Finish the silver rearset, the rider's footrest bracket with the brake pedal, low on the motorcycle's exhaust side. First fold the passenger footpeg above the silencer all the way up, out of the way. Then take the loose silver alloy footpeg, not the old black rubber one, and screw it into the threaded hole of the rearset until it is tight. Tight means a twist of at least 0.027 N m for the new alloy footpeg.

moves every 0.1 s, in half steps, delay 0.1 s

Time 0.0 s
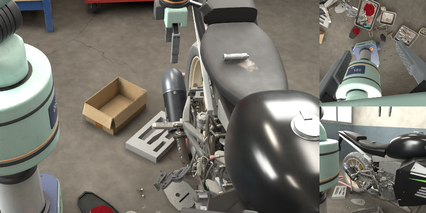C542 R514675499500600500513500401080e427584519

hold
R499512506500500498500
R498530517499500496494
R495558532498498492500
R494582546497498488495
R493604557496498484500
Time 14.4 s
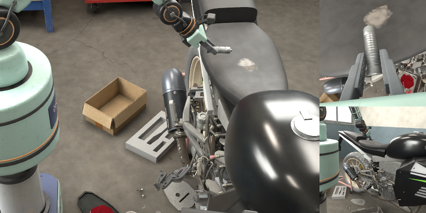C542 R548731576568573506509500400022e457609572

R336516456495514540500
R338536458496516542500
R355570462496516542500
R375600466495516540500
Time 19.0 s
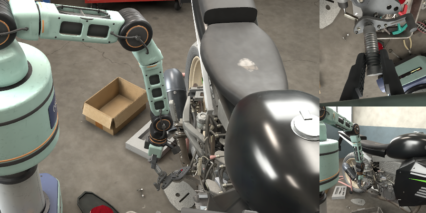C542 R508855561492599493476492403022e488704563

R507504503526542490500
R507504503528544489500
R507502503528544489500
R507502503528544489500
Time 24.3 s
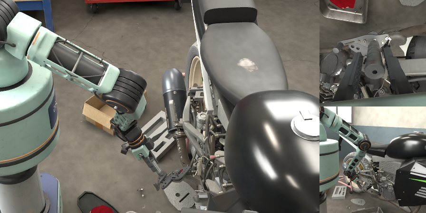C542 R512856560554582480489531594034e486723528

R502498500415370532500
R502498500413370533500
R502498500414370535500
R502498500414370535500e483462654
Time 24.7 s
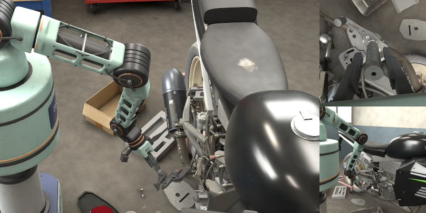C542 R512856560554582480437555554034e488716548

R502496500414370535500
R500496500413368533500
R502496501413368533500
R502498500413368533500
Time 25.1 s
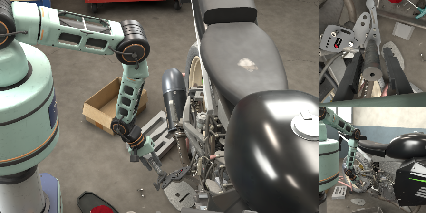C542 R512856560554582480416549477034e483712570

R502498500413370533500
R500498500413370533500
R500498500413370533500e398526627
R500496502413370533500
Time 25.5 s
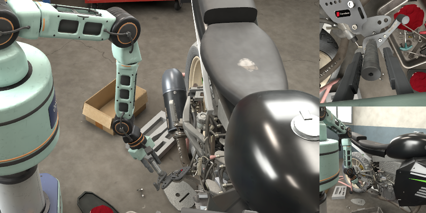C542 R512856560554582480450512414034e471714590

R502496501413370533500
R502496500413370533500
R502496500413368533500
R500498500413368533500
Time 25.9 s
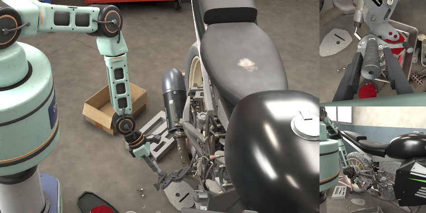C542 R512856560554582480516466407034e455720603

R500498500413368533500
R500498500413370533500
R502498500413370533500
R501498498413370533500
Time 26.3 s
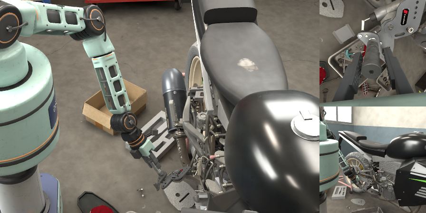C542 R512856560553582479577443471034e441728609

R502498500415370532500e432544510
R500500500415370532500e454530505
R500500500415370532487e476516502
R500500500413370533500e490506500
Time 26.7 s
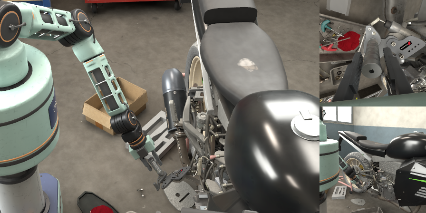C542 R512855560554582479578461548034e433733610

R500500498417374532500e496502499
R500500498438406525500
R500498500462442515500
R498498500483474506495
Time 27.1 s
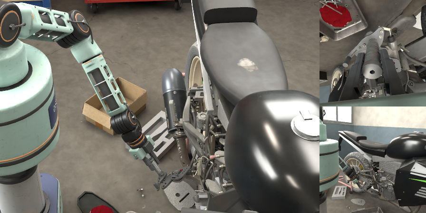C542 R512856560554582479542496591023e432734610

hold
hold
hold
hold
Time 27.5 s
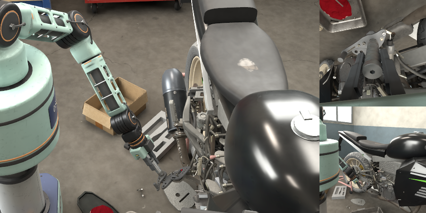C542 R512856560554582479538499593023e432734610

hold
R498500500526538490500
R498500500551576482500
R498500500574610472500
R500500500583626468500
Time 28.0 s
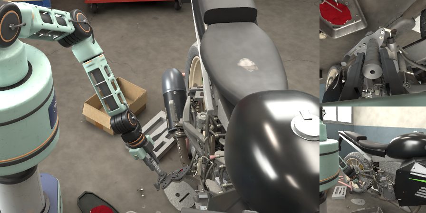C542 R512856560554582480566474571023e436731610

R500498500585630468500e592446479
R500498500585632468500
R500498500585632468500
R500498500585632468500
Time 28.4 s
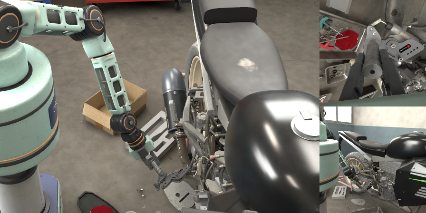C542 R512856560554582480584446508023e449724606

R500498498587632467500
R500498498587632467500
R500498498587632467500
R502498500585630468500
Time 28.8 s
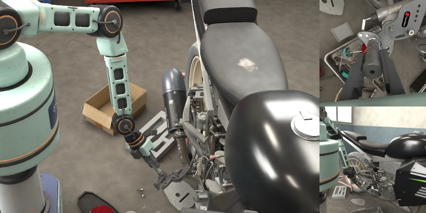C542 R512856560554582479553448433023e465716596

R502498500585630468500
R502498500585630468500
R502498500586632465500
R502496500586632465500
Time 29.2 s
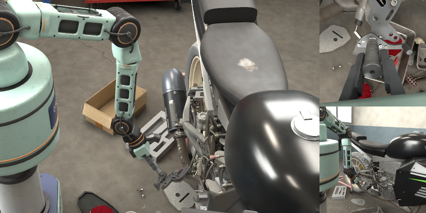C542 R512856560553582479488483402023e480712578

R501498498586632465500
R501498498586630465500
R501498498586630465500e530524341
R501498498587630467500
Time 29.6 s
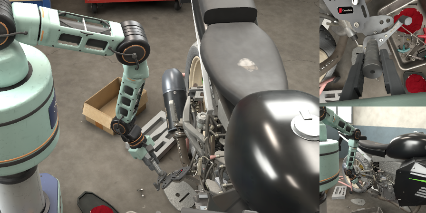C542 R512856560554582480426534442023e487714556

R501498498587632467500
R501500498585632468500
R500500498585632468500
R500500498585630468500
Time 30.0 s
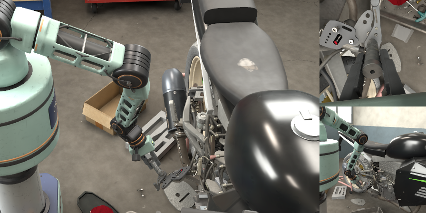C542 R512856560553582479418556509023e487720534

R500500498584630466500e460562384
R500500498584628466500e466550416
R500500500582626466500e479530454
R500500500582624466500e489514478
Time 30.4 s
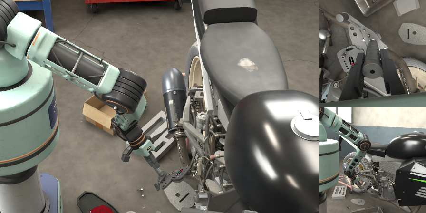C542 R512856560553582479458547577023e483728519

R500500500581624467500e494508493
R500500500579622467511e494508493
R500502500547574481500e506494515
R498500500500502498500
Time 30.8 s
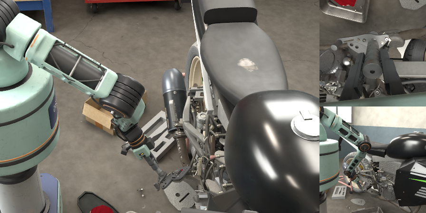C542 R512856560553582480520511597023e482729518

R498500500457434516500
R498500500430394527500
R500498500419376531500
R500498500415370532500
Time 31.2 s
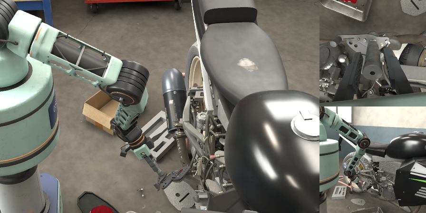C542 R512856560554582480469541586034e487721532

R502498500413370533500
R502498500413370533500
R502498500414370535500e485462654
R502498500414370535500
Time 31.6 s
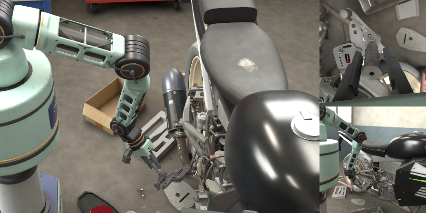C542 R512856560554582480421557523034e488715553

R500498500414368535500
R502496500413368533500
R502496500413368533500
R502496500413370533500
